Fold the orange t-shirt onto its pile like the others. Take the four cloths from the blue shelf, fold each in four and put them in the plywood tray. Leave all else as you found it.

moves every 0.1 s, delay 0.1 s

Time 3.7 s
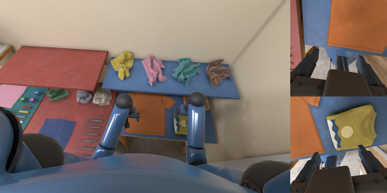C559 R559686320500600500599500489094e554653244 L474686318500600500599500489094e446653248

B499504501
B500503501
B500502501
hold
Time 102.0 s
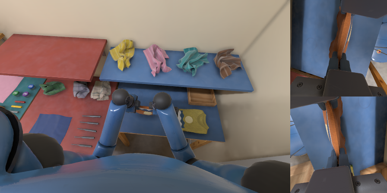C559 R514670327496596528510473596008e547651248 L486670330525594524490528404008e446652250

R500480500e500480500 L500479500e500480500
R500480500e500480499 L500480500e500480500
R500480499e500480500 L500480500e500480500
R500481499e500480499 L500481499e500480500
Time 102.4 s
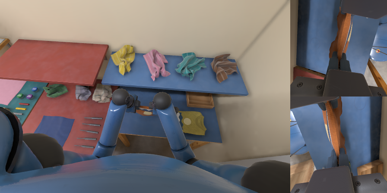C559 R514671327496596528510473596008e547652248 L486670331525594524490528404008e446653250

R501480500e500480500 L500480499e500480500
R501480500e500480500 L500480500e500480500
R500481500e500480500 L500481500e500480500
R500485500e501481498 L500485500e499480498
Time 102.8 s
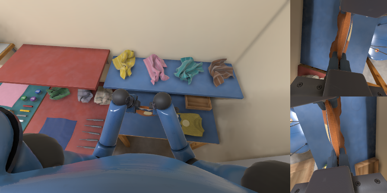C559 R514671327496596528510473596008e547652248 L487671330525594524490528404008e446653250

R500490500e501485497 L499490500e499485497
hold
hold
hold
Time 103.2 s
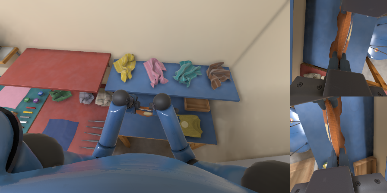C559 R514673327496596528510473596008e548653247 L486672331525594524490528404008e446653250

hold
R500499500
hold
hold
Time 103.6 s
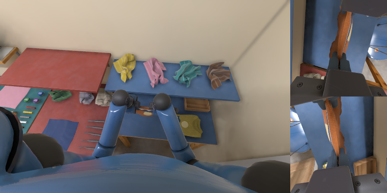C559 R514672327496596528510473596008e548652247 L486672330525594524490528404008e446653250

hold
hold
hold
R507499499500496498500 L507500494496495499500
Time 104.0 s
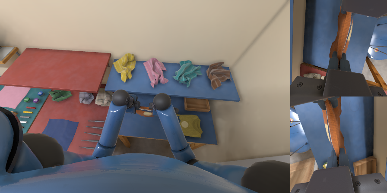C559 R514672327496596528510473596008e548652247 L486672331525594524490528404008e446653250

R514499499499491495500 L514499488492491497500
R517500499499490494500 L517499485492490497500
R517500499500490494500 L517499486492490497500
R517499499500490494500 L517499486491490497500
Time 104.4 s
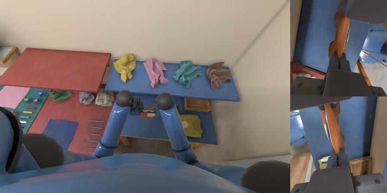C559 R521672327500596527494473596008e549653246 L493672325526595517505517402008e447653251

R516499499499490494500 L518499487491489496500
R516500499499490494500 L518500488491489496500
R517500500500491494500 L518500489492490497500
R517499500500491494500 L519500489492490497500
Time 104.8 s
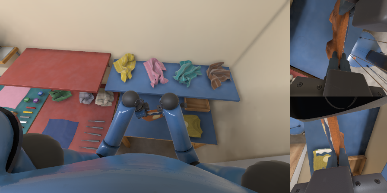C559 R528672326504596526478475594008e550653245 L501672319528595509522503402008e448653253

R517499500500490494500 L520499489491489497500
R517500500500490494500 L520499490491489496500
R517500500499490494500 L520499491492490496500
R518500500499490494500 L521499492492490497500
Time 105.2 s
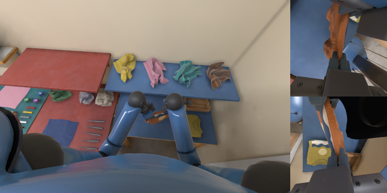C559 R534672327508596527464478590008e551653243 L509672315532595503535491407008e450653255

R518500500500490494500 L522499492491490497500
R518499501500491494500 L522500493491490495500
R517499501500491494500 L523500494492491493500
R518500501501491493500 L524499494493491492500
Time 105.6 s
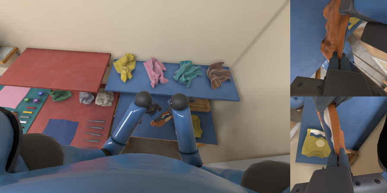C559 R543672327513595528447483583007e552653241 L520672312539592495549475416008e453652258

R518500502501491493500 L525499493493491492500
R518500502500491494500 L525500493492491492500
R518500502500492494500 L526500494492491492500
R519501502501492493500 L527500494492491492500
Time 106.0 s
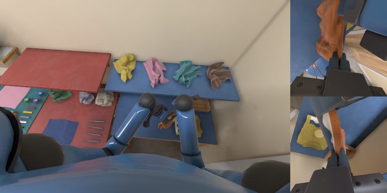C559 R551672328518594530436488576007e552653240 L530672309549587492555462426008e454652258

R519501503501491493500 L527500495492491492500
R519500503500491494500 L527500495492491492500
R519500503500491494500 L527500495492491492500
R518501503501491493500 L527500495493491492500
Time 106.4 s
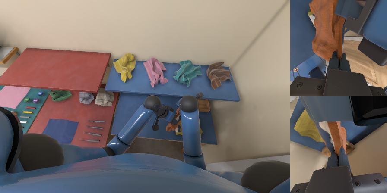C559 R560673329523591533425495565007e553653237 L544673307561578489560445442008e455652259

R518501502501492493500 L527500495493491492500
R518500502501492494500 L526500496492491492500
R518500502501492494500 L525500497493491492500
R518501502502494494500 L525501497495492491500
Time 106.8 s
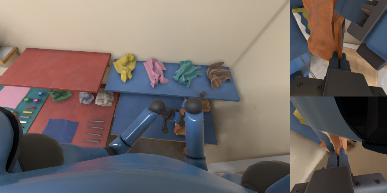C559 R568673330527589538417502555007e553653235 L556673305571569490560432457008e457652259

R518501502503496495500 L525501497497493490500
R517501502503498495500 L524501498499493490500
R517501502504499495500 L523501498499493489500
R517502501504498495500 L523502498499493489500
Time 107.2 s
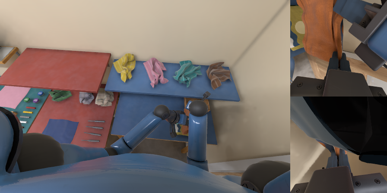C559 R576674331532585543415506552007e552653231 L567674304582557496553422466008e457652258

R517502501504498495500 L524502498499493489500
R517502502504498496500 L524502498499493489500
R517503502504498496500 L524502499500493489500
R517503501504499495500 L523502499500494489500
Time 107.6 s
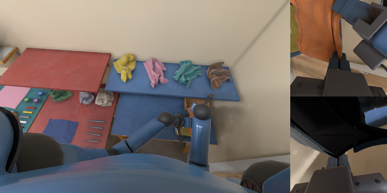C559 R584675331536580548414508550007e551653228 L578675304590543505543414472008e458652257

R517502501504499495500 L523502499499494490500
R517503502504498495500 L523502500499493490500
R515503501503498496500 L521502500499494490500
R509502501502499497500 L512502499500496494500
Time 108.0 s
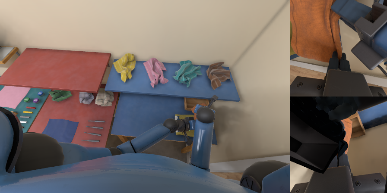C559 R591676331540575552413512549007e550652225 L588676304595530513532408478008e463651258

R503500501 L504500499
hold
hold
hold
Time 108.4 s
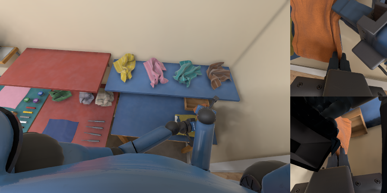C559 R592676331541574553414513549007e550652225 L589677304595528515531407478008e463651258

hold
hold
hold
hold
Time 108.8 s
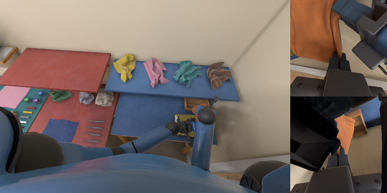C559 R592676331541574553414513549007e550652225 L589677304595528515531407478008e463651258

hold
hold
hold
hold
